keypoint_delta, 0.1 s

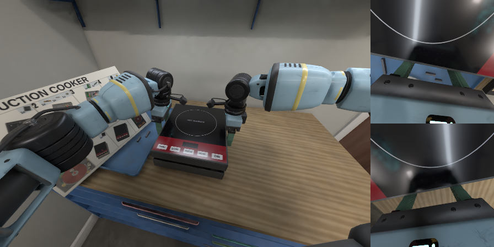R 179 372 359, 6 100 -2, 22 1 98, 80. L -98 372 419, -5 100 1, -21 -1 -98, 80. Base. Camera 1303, 0 65 76, 100 0 0

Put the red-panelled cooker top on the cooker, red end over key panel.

R491502500496501502497499502 L513504496504500505504500495 B500500500
